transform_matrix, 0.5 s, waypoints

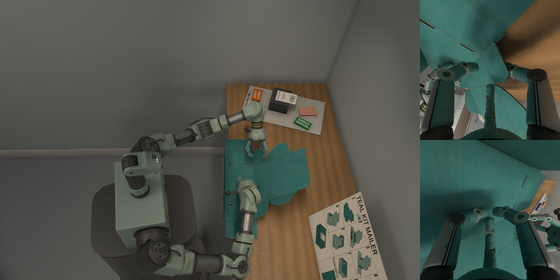R 482 150 871, 12 64 -76, 46 64 61, 10, tips 0 -12 145, 12 7 147, -12 7 147. L 586 286 906, 0 -57 -82, 56 68 -47, 49, tips 0 33 147, 28 -16 147, -28 -16 147. Base. Camera 180 -570 2356, 10 56 -82, 98 -17 0
right matrix: -0.878 0.463 0.120 0.482 0.425 0.640 0.641 0.150 0.220 0.613 -0.759 0.871; gripper: 0.010; thumb: 0.000 -0.012 0.145; index: 0.012 0.007 0.147; middle: -0.012 0.007 0.147
left matrix: -0.829 0.560 0.003 0.586 0.458 0.681 -0.572 0.286 -0.322 -0.473 -0.820 0.906; gripper: 0.049; thumb: 0.000 0.033 0.147; index: 0.028 -0.016 0.147; middle: -0.028 -0.016 0.147
base: 0.000 0.000 0.000

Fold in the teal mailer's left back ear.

right matrix: -0.877 0.467 0.115 0.481 0.427 0.646 0.632 0.149 0.221 0.603 -0.766 0.861; gripper: 0.027; thumb: 0.000 -0.037 0.152; index: 0.012 0.007 0.146
left matrix: -0.820 0.567 0.081 0.551 0.450 0.725 -0.521 0.270 -0.354 -0.391 -0.850 0.932; gripper: 0.048; thumb: 0.000 0.031 0.146
